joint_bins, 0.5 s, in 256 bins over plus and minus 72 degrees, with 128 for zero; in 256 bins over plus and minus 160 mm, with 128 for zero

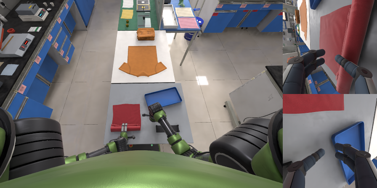R joints -27 -13 95 5 -93 26, 382 -90 887, 47 1 -88, 88 2 48, 22, tips 0 -20 146, 12 19 147, -12 19 146. L joints -65 -36 99 -17 -58 75, 269 133 877, 83 2 -56, -56 -1 -83, 22, tips 0 20 146, 12 -19 146, -12 -19 146. Torso joints 830. Base. Head 0 63. Camera 94 1 1816, 45 0 -89, 0 -100 0

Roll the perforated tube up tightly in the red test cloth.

128 127 132 128 124 128 45 128 128 128 128 128 128 128 128 128 128 126 133 129 125 127 46 128 128 128 128 128 128 128 128 128 118 128 128 128 128 128
